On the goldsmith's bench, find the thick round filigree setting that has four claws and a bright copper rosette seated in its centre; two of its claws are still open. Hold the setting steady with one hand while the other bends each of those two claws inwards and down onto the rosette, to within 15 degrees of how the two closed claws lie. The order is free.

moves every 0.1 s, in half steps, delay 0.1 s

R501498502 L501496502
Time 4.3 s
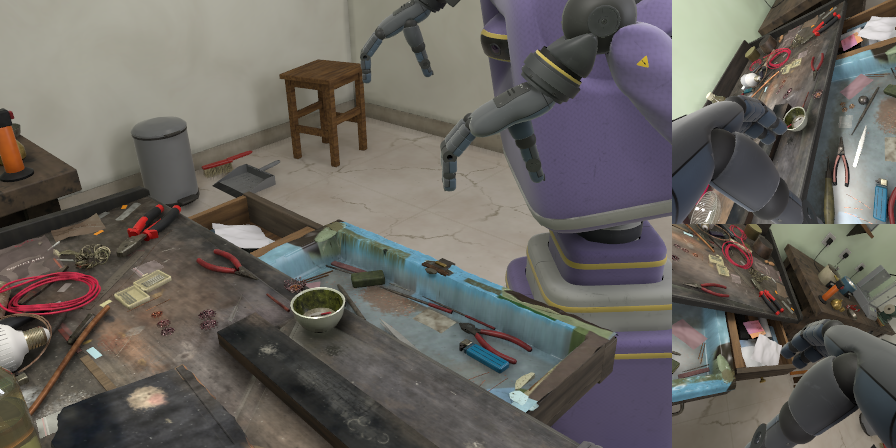C527 R520573527500600500400500506082t517489604i526592607m507592607e529524600 L540581430499600501600501494083t517511604i526408607m507408607e617587416

Lt509494502i500497499m500497499
Lt536472499i500489497m500489497
Lt550446486i500473488m500473488
Lt539427469i500473486m500473486
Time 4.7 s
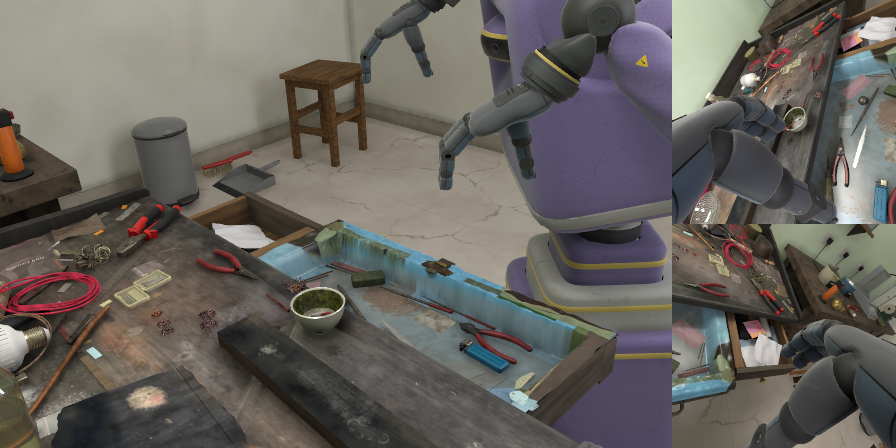C527 R520574527500600500400500506082t517489604i526592607m507592607e529524600 L540581430500600501600500494080t540497606i526401605m507401605e617586415

Lt502425459i500479486m500479486
Lt483449470i500489491m500489491
Li500494494m500494494
Lt490492497i500496496m500496496
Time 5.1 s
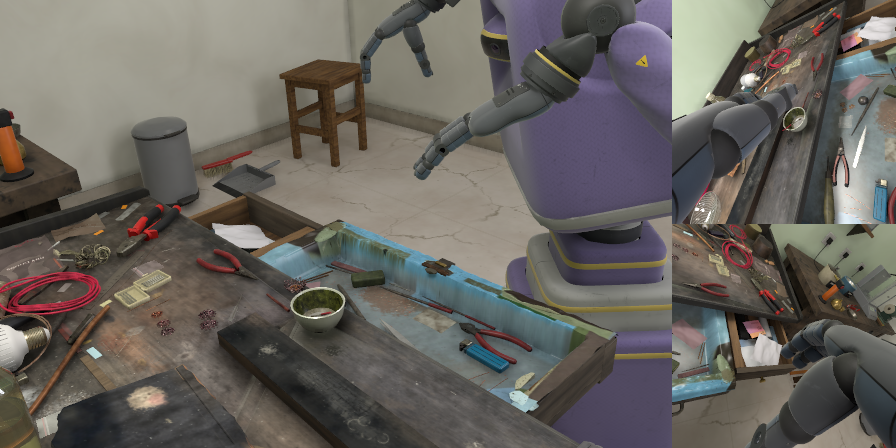C527 R520574527500600500400500506082t517489604i526592607m507592607e529524600 L540581430500600501600500494025t556415565i526375589m507375589e617586415

Lt495497500i500497497m500497497
Rt509506502i500503499m500503499
Rt536528499i500511497m500511497 Lt498499499i500498498m500498498
Rt550554486i500527488m500527488 Lt501500499
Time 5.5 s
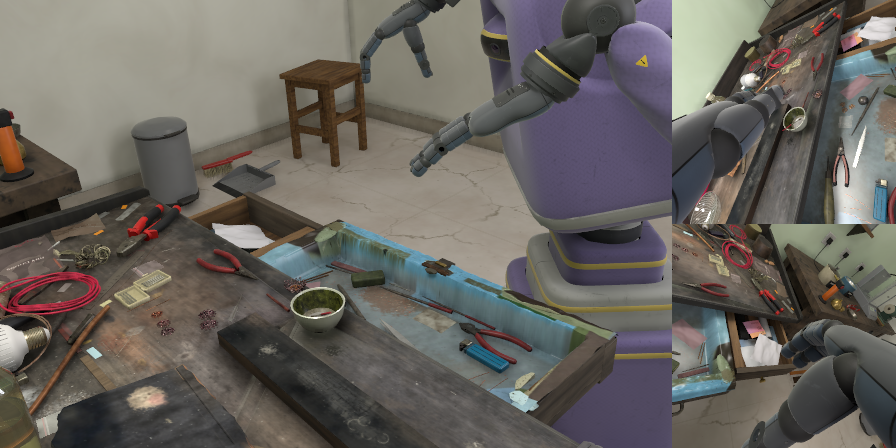C527 R520574527500600500400500506082t522492605i526593606m507593606e529524600 L540581430500600501600500494025t552413564i526372586m507372586e617586415

Rt539573469i500527486m500527486 Lt499499500
Rt502575459i500521486m500521486 Lt499499500
Rt483551470i500511491m500511491
Ri500506494m500506494
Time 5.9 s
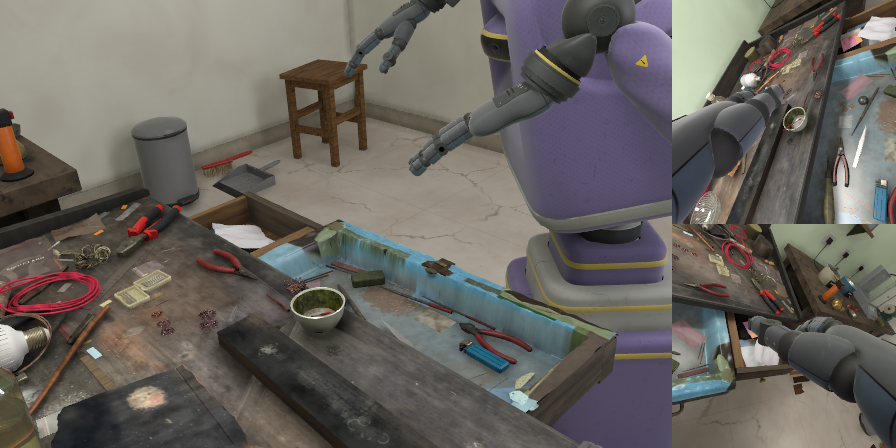C527 R520574527500600500400500506034t568573572i526623591m507623591e529524600 L540581430500600501600500494026t553412564i526371585m507371585e617586415

Rt490508496i500504496m500504496 Lt498499500
Rt495503499i500503497m500503497
L490506508498498500500
Rt499501499i500502498m500502498 L471520520496496499500
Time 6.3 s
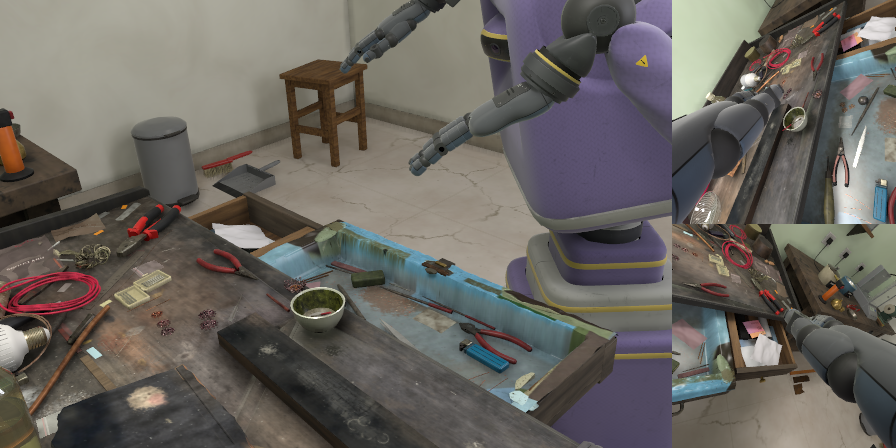C527 R520573527500600500400500506024t551588564i526628586m507628586e529524600 L539581431500600501600500495026t552412563i526371585m507371585e616586415

L451534532492494498500
L435544540490492498500t501500500
L428550544490492498500
L428552544492492498500
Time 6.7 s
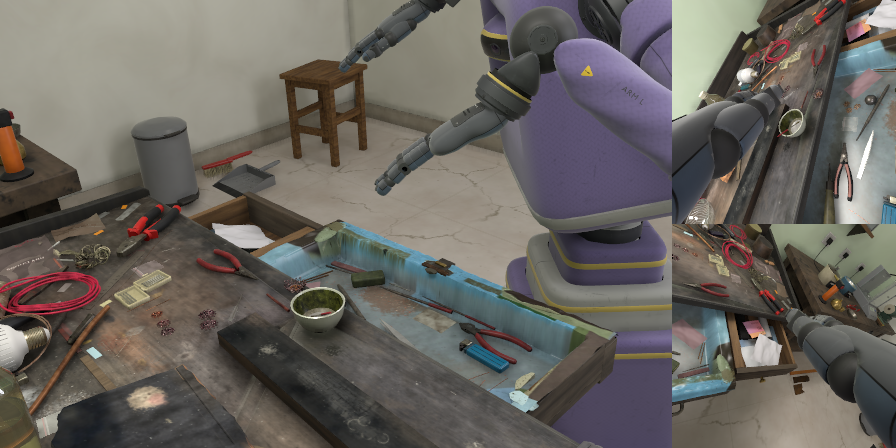C527 R520574527500600500400500506025t551588563i526629585m507629585e529524600 L528590437502600495600498500026t552412563i526371585m507371585e611582411

L438546537492494500500
L454536528494494501500e444442474
L466528523e454440479
L469526519498496501500e452450486
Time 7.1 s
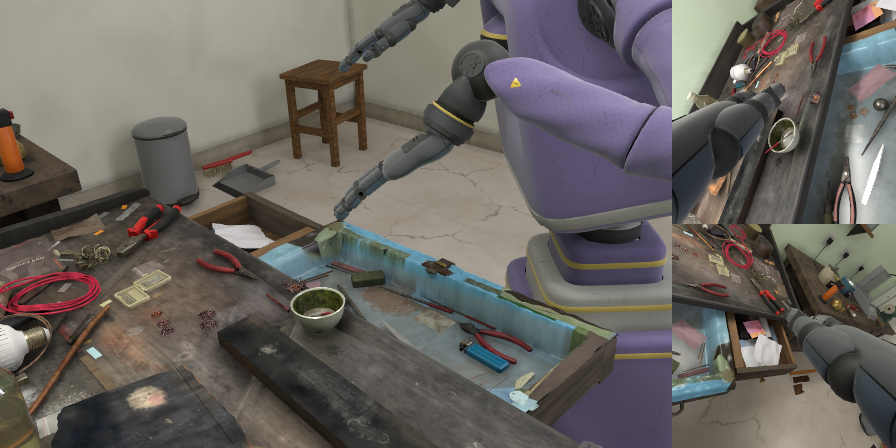C527 R520574527500600500400500506025t551588563i526629585m507629585e529524600 L516599444504599490600496505027t554413563i526371585m507371585e598570405

L471528518496496499500e450474496
L472530516496496499500e457516508
L472532516496496499500e461558524
L471534520496496499500
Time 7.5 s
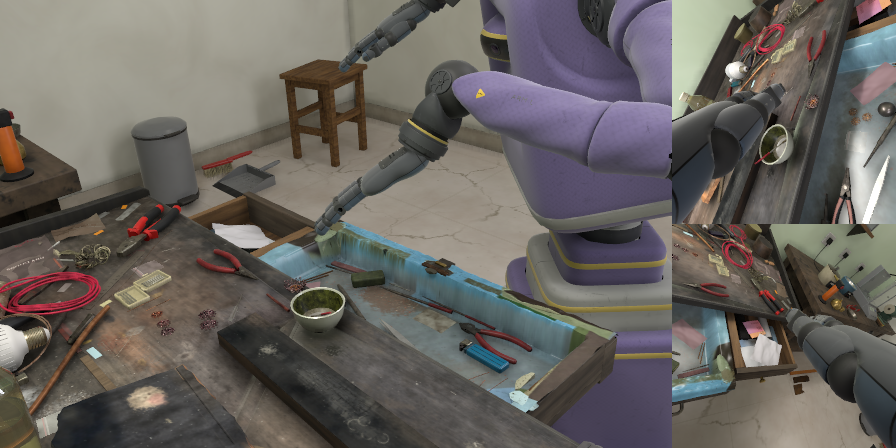C527 R520574527500600500400500506025t551588563i526629585m507629585e529524600 L508607447505599488600496508027t554413563i526371585m507371585e587569405

L468538523496498499500
L459556525496496499500
L454566528494496499500
L463556526494496499500
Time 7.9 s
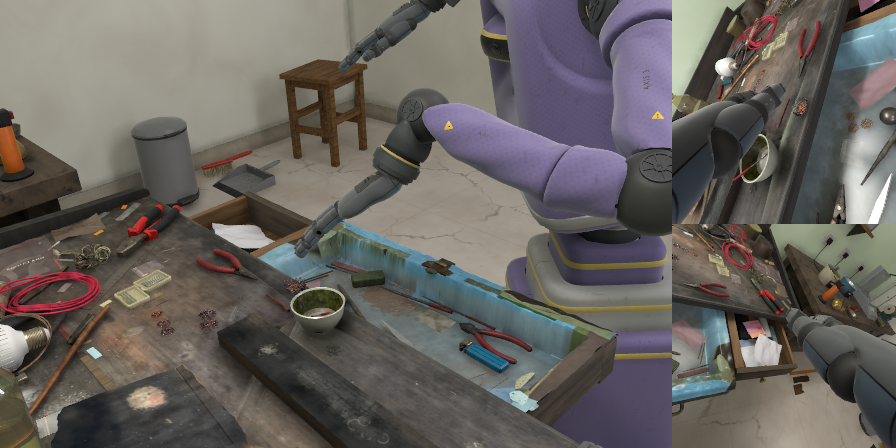C527 R520574527500600500400500506025t551588563i526629585m507629585e529524600 L499619453507599485599495511027t554413563i526371585m507371585e578584414

L477536517
L492516506
hold
hold
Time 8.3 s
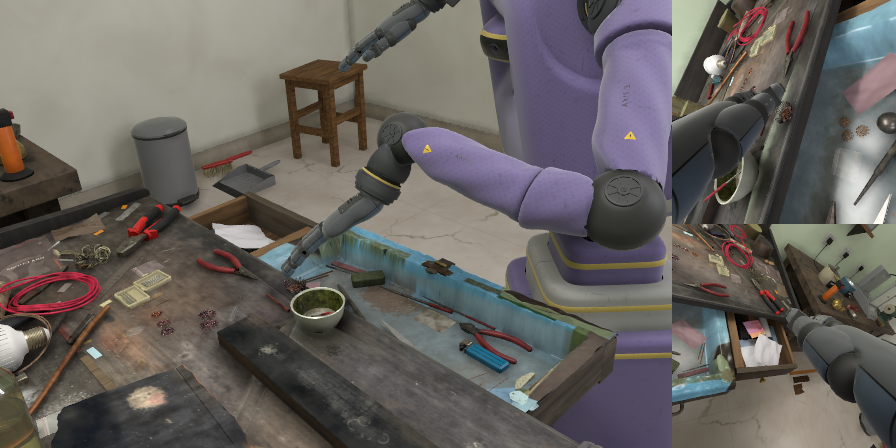C527 R520573527500600500400500506025t551588563i526629585m507629585e529524600 L495624455507598483599495512027t554413563i526371585m507371585e575589418

hold
L501498502
L504500501
L511508498
L515518495
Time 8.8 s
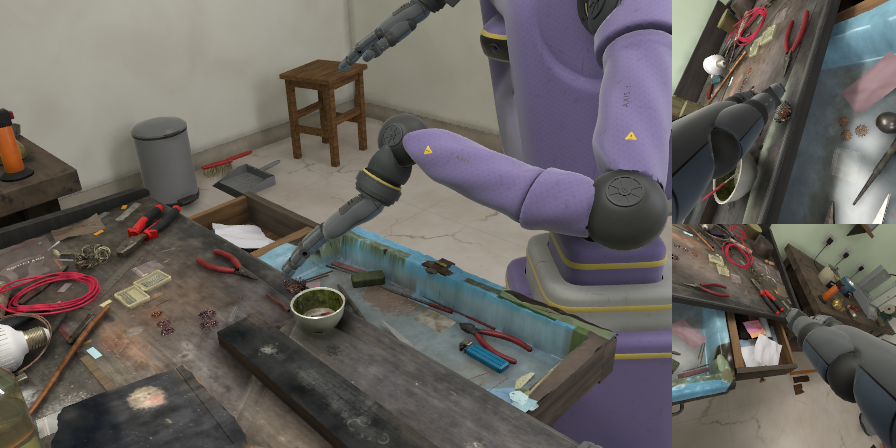C527 R520574527500600500400500506025t551588563i526629585m507629585e529524600 L496625454507598483599495512027t554413563i526371585m507371585e576589418

L513526497
L509526498
L506520501
L502512500
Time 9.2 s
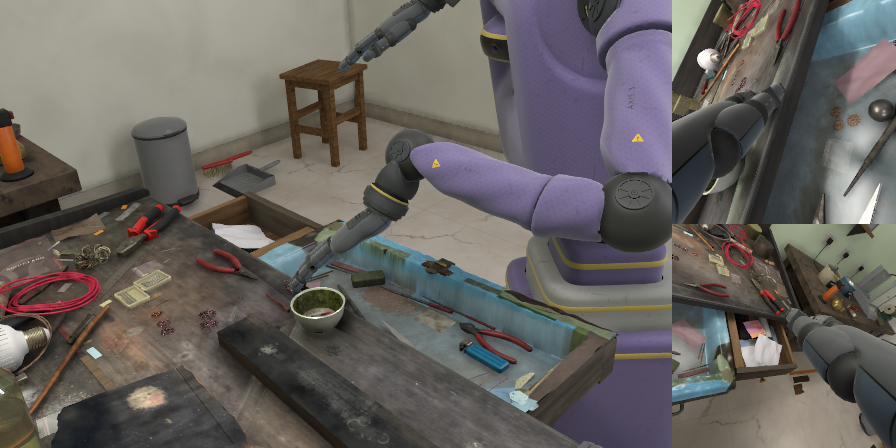C527 R520574527500600500400500506025t551588563i526629585m507629585e529524600 L498631454507598483599495512027t554413563i526371585m507371585e579590417

L504510501500500498500
L508512502499500496500
L508508502499500496500
hold
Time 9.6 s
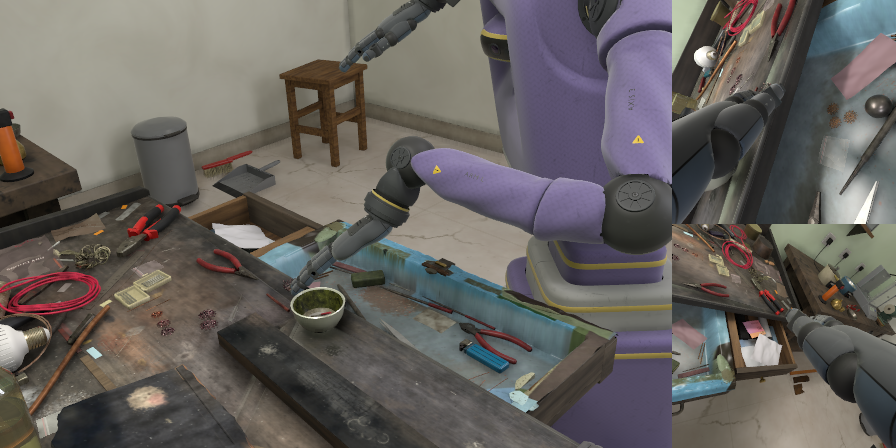C527 R520573527500600500400500506025t551588563i526629585m507629585e529524600 L498633454508598483599494512028t554413563i526369582m507369583e579590418

hold
L502504509501494496500i500502503
L499504514501488496500
L497504522499482494500i500503504
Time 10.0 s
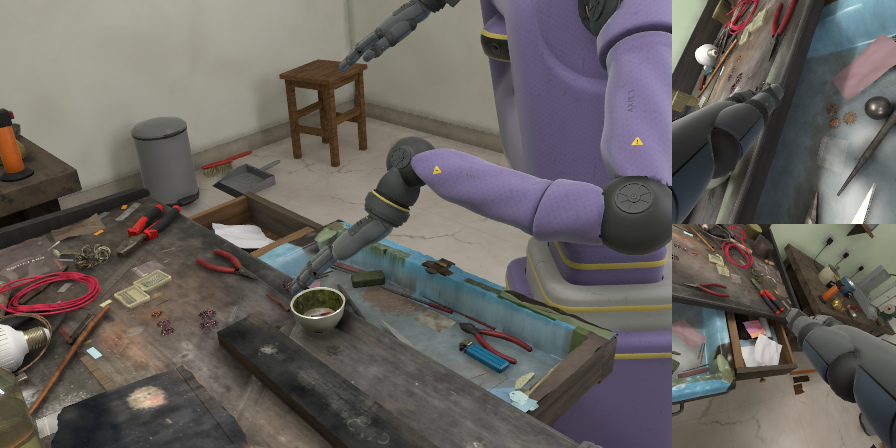C527 R520574527500600500400500506025t551588563i526629585m507629585e529524600 L498633455508598484599495515029t553412563i526368582m507368582e579591418

L496504526499476494500i500504505
L493504529499472496500t499499500
L493504529501472496500i500505506
L493504529501472494500
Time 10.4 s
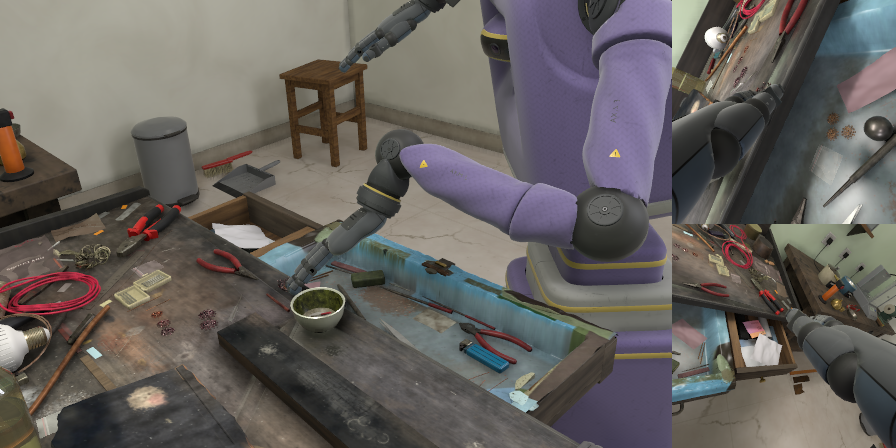C527 R520574527500600500400500506025t551588563i526629585m507629585e529524600 L496633460510598486594495535028t553412563i526369582m507369582e573598428

L491504531501474494500i500505506
L491506531499474494500i500505506
L491506531499472494500i500505507
L489506528501472494500i500506507
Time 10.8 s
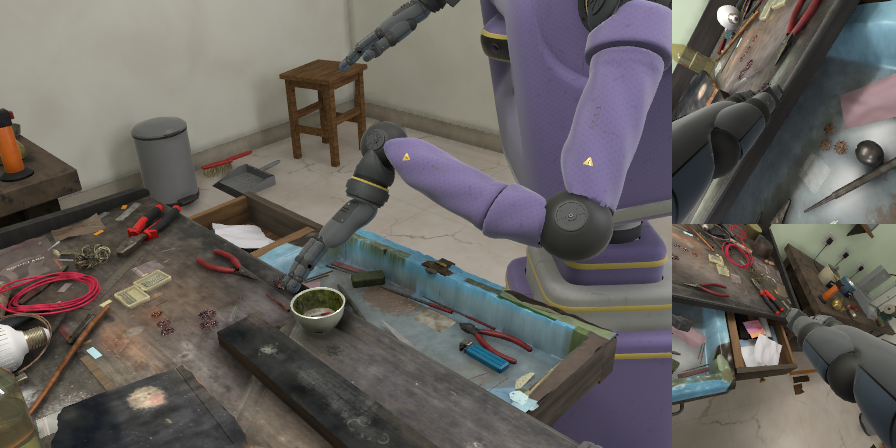C527 R520574527500600500400500506025t551588563i526629585m507629585e529524600 L493633466513598488585495553028t552412563i526369582m507369583e566603437

L489504528501474494500
L489506528501474494500
L487506530503474495500i500507508
L487506530503474495500
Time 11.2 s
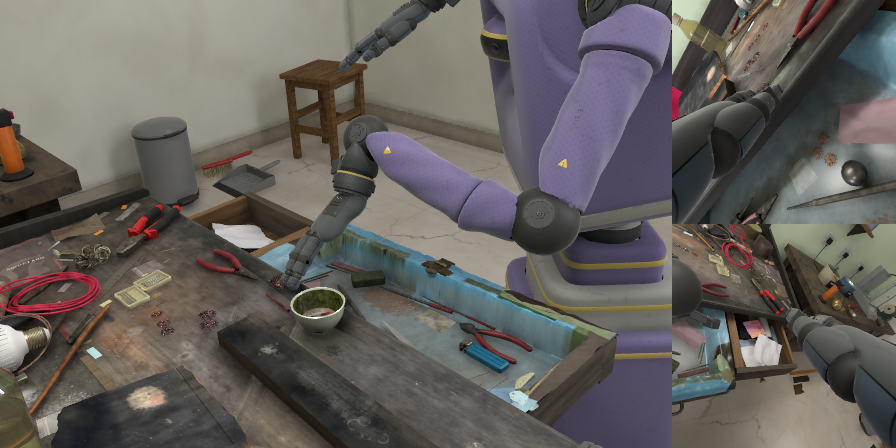C527 R520574527500600500400500506025t551588563i526629585m507629585e529524600 L490633471515599491574495567027t552412563i526369583m507369583e562605444

L487506528501472494500
L485506527501472494500i500508509
L483504527503474495500e477508569
L484504525505474495500e492522601
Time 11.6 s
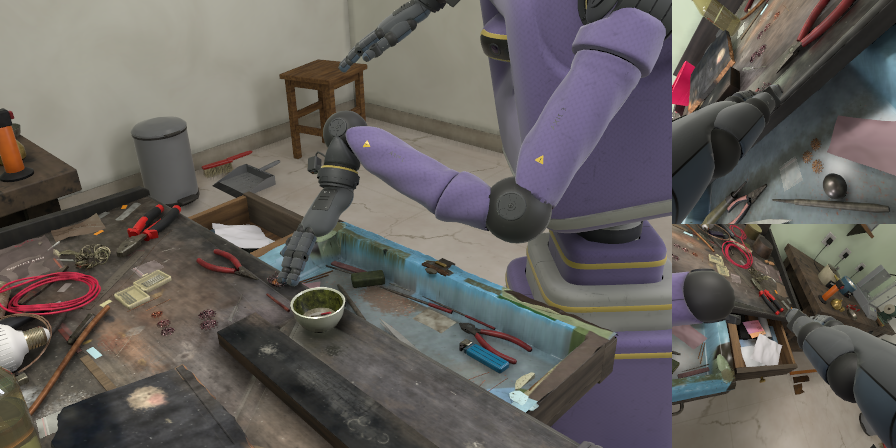C527 R520574527500600500400500506025t551588563i526629585m507629585e529524600 L485632477516599494556495582027t552412563i526369583m507369583e554606458

L486506525505474495500i500508509e493516605
L486508523503474495500i500508509e485500587
L485508521503474495500e479490571
R502498500 L485508521505474495500i500509510e473482559
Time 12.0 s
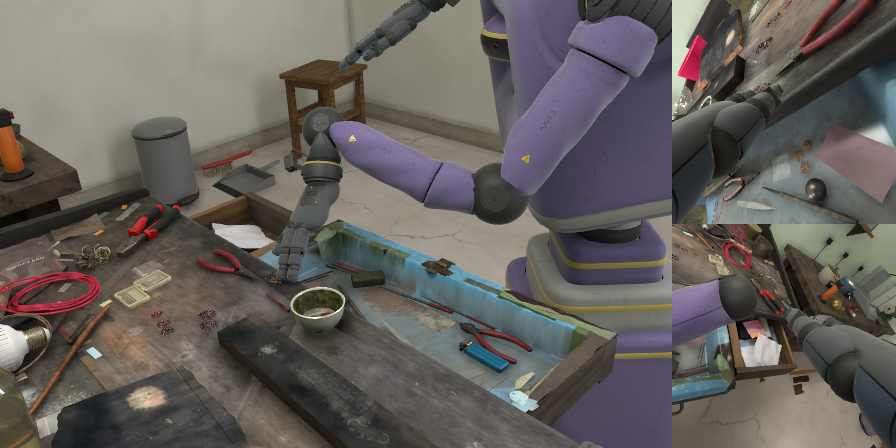C527 R520574527500600500400500506025t551588563i526629585m507629585e529524600 L481632481517599498538495592027t552412563i526369583m507369583e552607477

L485508521505476495500e472478549
L488508516505480495500e475478535
L491508510505486495500i500510511e482482524
L499508506505492495500
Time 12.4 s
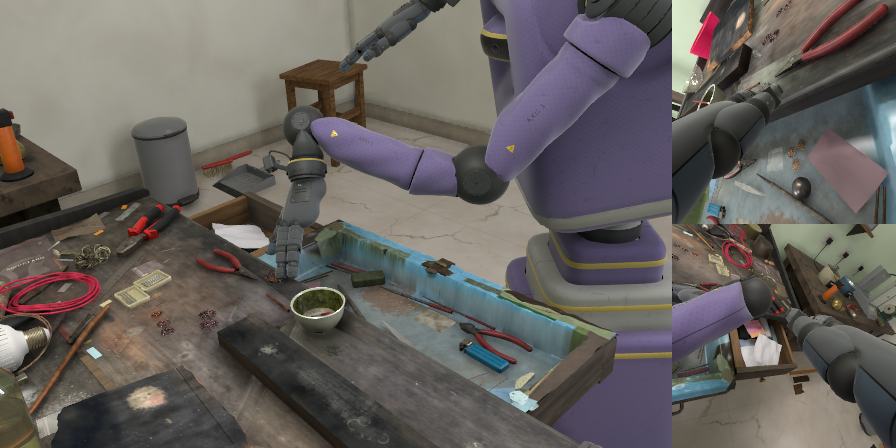C527 R520573527500600500400500506025t551588563i526629585m507629585e529524600 L477632484517599500525495597027t552412563i526369583m507369583e548604484

hold
Li500511511
Li500511512
L504506501
L502498499505500497500i500511512
L501492496504500499500e498498508
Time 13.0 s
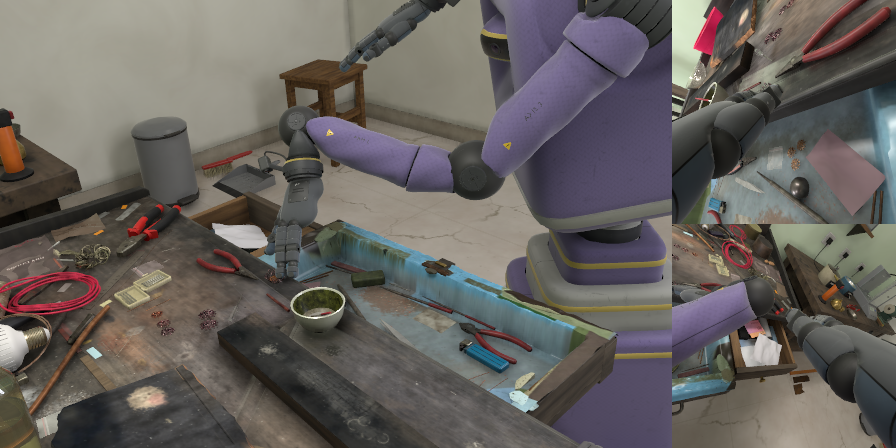C527 R520573527500600500400500506025t551588563i526629585m507629585e529524600 L477632484517598500522496597026t552412563i526370584m507370584e547603485

L499486494502500499500e497498512
L499482494502500500500i500509509e495496511
L499476496i500509508e496492516
L502472500500502500500i500501501e499492520
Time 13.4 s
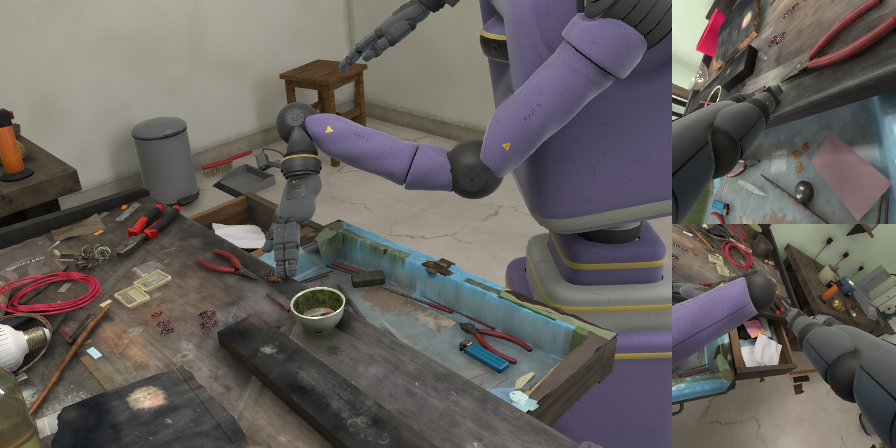C527 R520573527500600500400500506025t551588563i526629585m507629585e529524600 L476629483517599501522496597022t552412563i526375590m507375590e547603488

L506470499500508500500i500497496e502498517
L511468496500516498500i500495495e508506508
L515468489500526498500e514514493
L518470486500534500500e516518475
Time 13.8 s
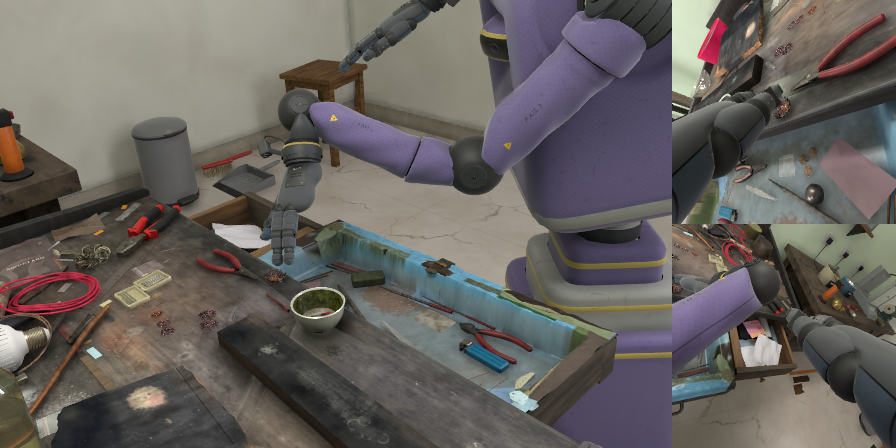C527 R520573527500600500400500506025t551588563i526629585m507629585e529524600 L477624482517598500528495596024t552412563i526372586m507372586e548603490

L519474482500538500500
L517478481500538498500
L515482481500538498500
L513484479500538498500
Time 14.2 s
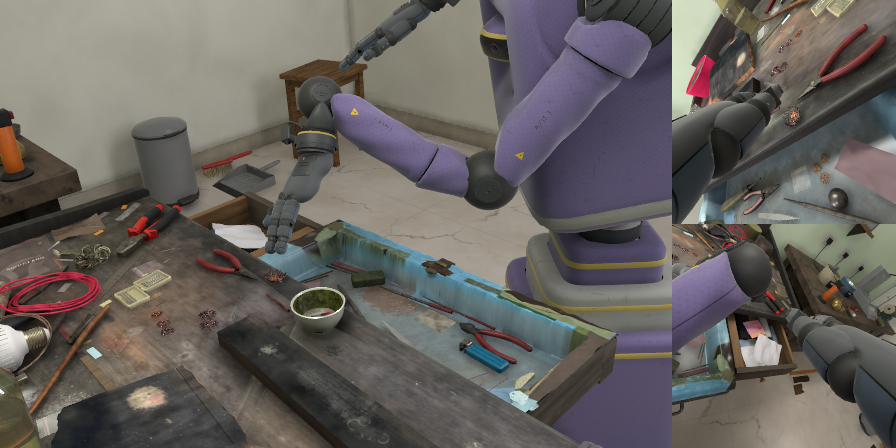C527 R520573527500600500400500506025t551588563i526629585m507629585e529524600 L480619479517598495552495585026t552412563i526370585m507370585e552607484

L514488477500538498500
L512492476500536498500
L510494474500536500500
L508496473500538500500
